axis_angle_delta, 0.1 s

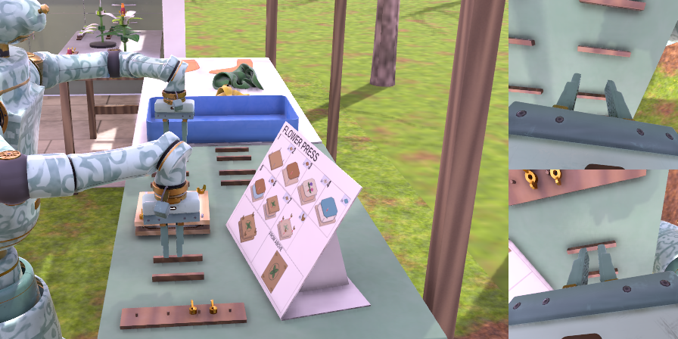R 521 -413 86, 0 1 -100, -100 -6 0, 16. L 518 234 101, 0 0 -100, -99 10 0, 39. Base. Camera 562 -1607 735, 10 93 -37, 100 -10 2

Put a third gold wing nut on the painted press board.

right position: 2.0 -6.0 -0.1; rotation: -0.26 -0.34 0.90 1.1
left position: -0.7 2.8 0.1; rotation: 0.05 0.07 1.00 6.0
